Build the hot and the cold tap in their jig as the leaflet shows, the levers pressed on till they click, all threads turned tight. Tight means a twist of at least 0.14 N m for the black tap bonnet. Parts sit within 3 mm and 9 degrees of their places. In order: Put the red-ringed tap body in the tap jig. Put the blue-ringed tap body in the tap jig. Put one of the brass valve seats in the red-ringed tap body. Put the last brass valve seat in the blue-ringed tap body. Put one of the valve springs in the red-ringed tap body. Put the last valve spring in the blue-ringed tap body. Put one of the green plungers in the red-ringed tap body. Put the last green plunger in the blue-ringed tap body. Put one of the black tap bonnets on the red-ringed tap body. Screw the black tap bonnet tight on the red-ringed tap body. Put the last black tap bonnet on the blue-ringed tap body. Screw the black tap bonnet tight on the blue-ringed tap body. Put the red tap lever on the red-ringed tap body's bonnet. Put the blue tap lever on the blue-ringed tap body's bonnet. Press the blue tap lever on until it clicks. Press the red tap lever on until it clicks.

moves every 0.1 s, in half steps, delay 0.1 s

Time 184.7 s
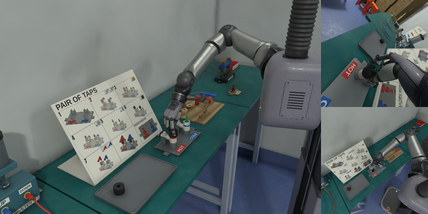C526 R508642489499600503438502421010t499523605i528554605m506538559r491535553e570564553

Rt510505499i492493498
Rt512505499i491493498
Rt512506499i491493498
Rt512507498i492493497
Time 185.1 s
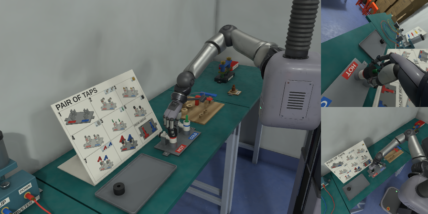C526 R509642489500600503439502421014t503521605i523557605m506538559r491535553e569564553

Rt512508498i493492497
Rt509508498i495492498
Rt503505499i497495499
Rt500497500i498502501
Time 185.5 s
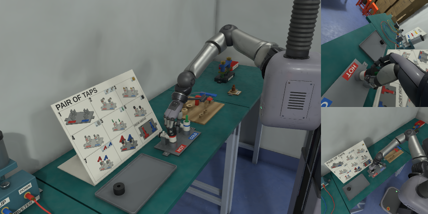C526 R509641488500600502439502421013t515522604i515556604m506538559r491535553e570564553

Rt499490501i498509501
Ri498509501
Rt498493500
R500500498500500500500i500503500
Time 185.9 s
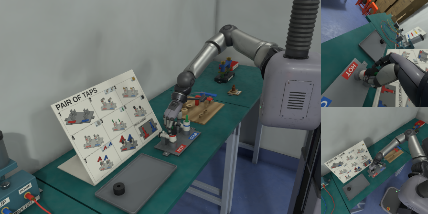C526 R508642489499600503438502421022t516515605i512562605m506538558r491535553e570564553

Rt498499500i501501500
Rt500501500i500499500
Rt500501500i499500500m500500501r500500501
Rt499501500i500501500m500500502r501499503
R500500498t498500500
Rt498505500i501495500m500499504
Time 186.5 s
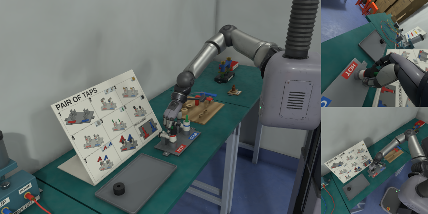C526 R508642489499600502438502421025t514513605i512564605m506538559r491534554e570564553

Ri500495500
Rt500505500
Rt500502500i500499500
Rt500508498i501492498m500500499r500500499
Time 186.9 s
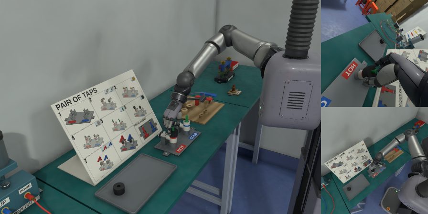C526 R508642489499600502439502421021t513516605i512562605m506537562r492534555e570564553

Rt501515497i502486497m500500497r500500497
R500500498500504500500t501518496i502483496
R500500498500512500500t501518496i502483496m500500497
R500500498500522502500m500500497r500500498e504498502
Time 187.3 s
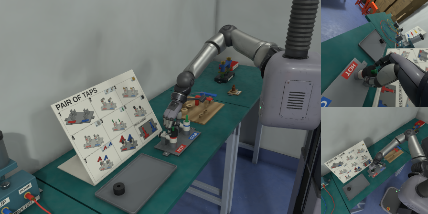C526 R508642489499600502437501422018t513517605i512560605m506537560r492534553e570564553

R502500498500528502500r500500498
R502500498500530500500m500500497r500500498
R500500498500530500500
R500500498500532500500t504517496m500500497r500500498
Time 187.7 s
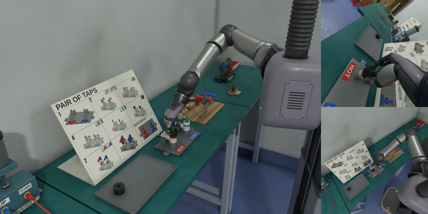C526 R508642489499600502425501433018t510518604i513560605m506537556r492534551e570564553

R500500500500532502500
R500500500500530502500t507517496m500500498r500500498
R500500500500524500500
R500500500500516500500t509517496m500501499r500501499
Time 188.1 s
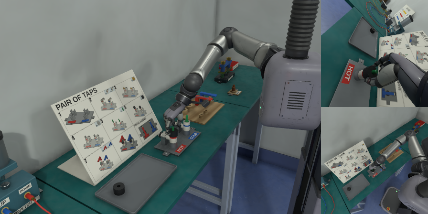C526 R508642489499600503414500448017t508518604i513560605m506537554r492534549e571566554

R500500500500512500500
R500500500500512500500
R500500498500498500500t510517496r499501499
hold
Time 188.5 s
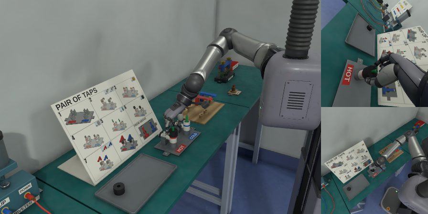C526 R508642489499600503411500455018t509519604i514560605m506538553r492535548e571568554

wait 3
Rt505510498i500491498
Rt500501500i500499500
Rt500499500i500501500
Rt500497500i500503500
Rt501496500i500503500
R500498498t501493500i500506500m500499502r500499502
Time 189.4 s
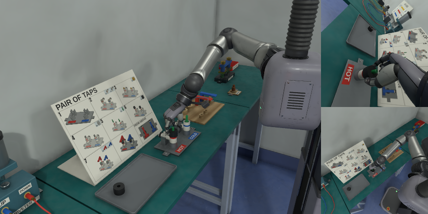C526 R508642489499600502412500452021t509516604i513562605m506538553r491535547e571567554

Rt502494500m500499505r500499504
Rt502496500m500499506r500499504
Ri499502500m500499506r500499505
Rt501500500m500500505r500499505
